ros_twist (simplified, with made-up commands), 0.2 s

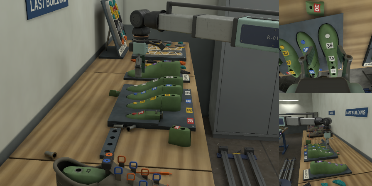R 669 -379 101, 0 0 -100, -13 -99 0, 65. Camera 547 1041 517, 8 -94 -34, -100 -9 2

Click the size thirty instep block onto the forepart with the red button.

twist: {linear: {x: 0.205, y: 0.022, z: -0.045}, angular: {x: 0.02, y: 0.05, z: -0.25}}
gripper: {position: 0.065}
